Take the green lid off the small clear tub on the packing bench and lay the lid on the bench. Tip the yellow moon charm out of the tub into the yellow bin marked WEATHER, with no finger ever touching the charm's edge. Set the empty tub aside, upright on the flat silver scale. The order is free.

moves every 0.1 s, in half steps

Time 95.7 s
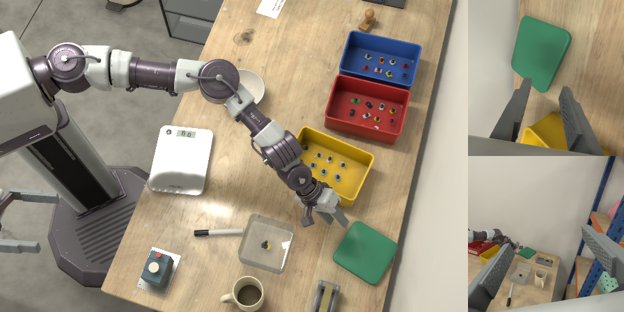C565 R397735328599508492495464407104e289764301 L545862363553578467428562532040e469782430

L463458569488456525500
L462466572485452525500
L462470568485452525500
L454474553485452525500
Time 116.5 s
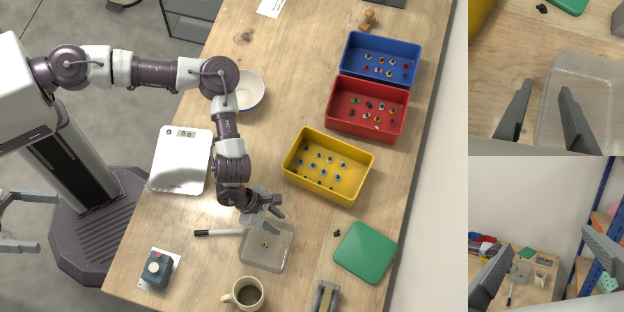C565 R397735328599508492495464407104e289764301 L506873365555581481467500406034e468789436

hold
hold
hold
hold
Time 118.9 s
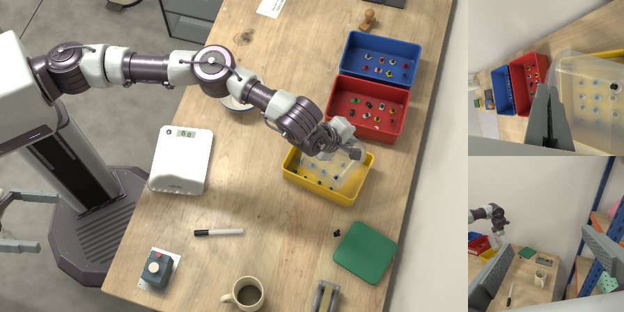C565 R397735327599508492495464407104e289764301 L558826409559574532441567454002e469763425

L569474540543520488500
L550480531532516490500
L532484522522510493500
L512490511511506495500
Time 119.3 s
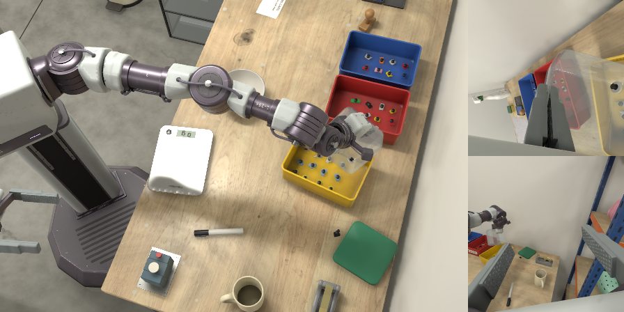C565 R397735328599508492495464407104e289764301 L568823414566564540441577474002e468766415

L501494504
L494496502502500499500
hold
hold
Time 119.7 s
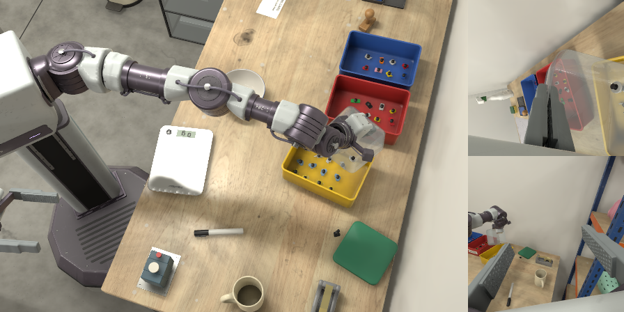C565 R397735328599508492495464407104e289764301 L568823414566563540442577475002e467767413

hold
hold
hold
L490496507
hold
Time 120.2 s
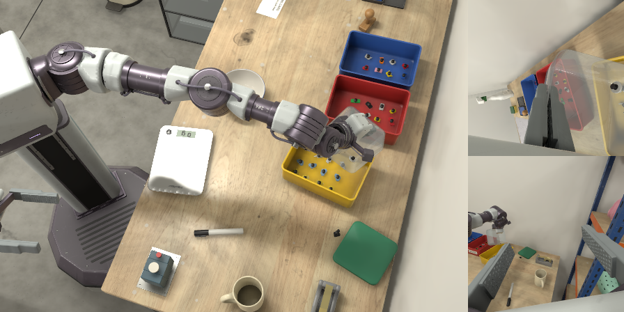C565 R397735328599508492495464407104e289764301 L568823414566563540442577475002e467767414

hold
hold
hold
L496498501506502498500
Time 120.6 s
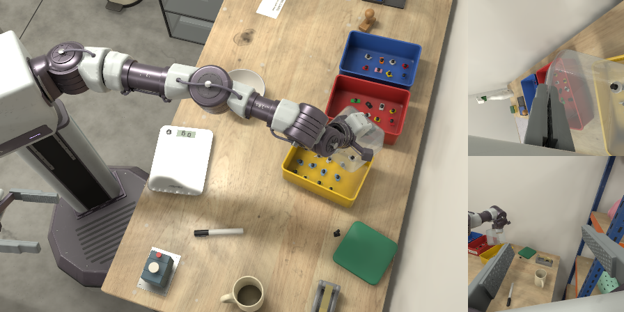C565 R397735328599508492495464407104e289764301 L568823414566563540442577475002e468766415

L497498499511506495500
L503498493520510491500
L508498490530514487500
L509500484538518484500
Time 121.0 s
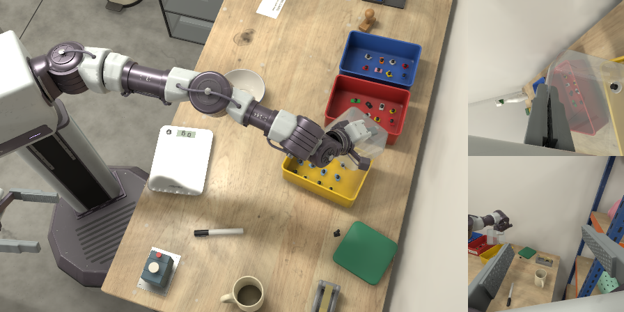C565 R397735328599508492495464407104e289764301 L570824412574551545446584493002e467769413

L508502480542520481500
L501502473543522478500
L491502465543522478500
L480502460540520477500e493536486
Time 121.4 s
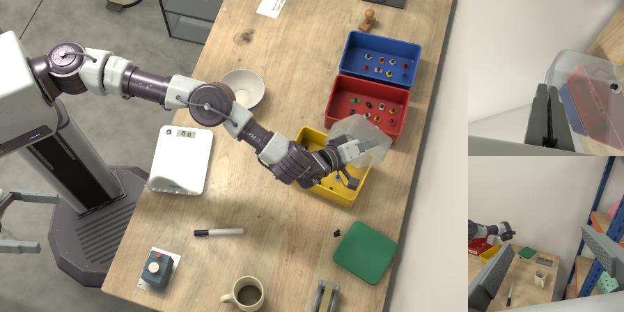C565 R397735327599508492495464407104e289764301 L571825406586526544460588527002e466775411

L473502458539518476500e494540485
L471502462535516476500
L473502465530512480500
L475500471524510481500
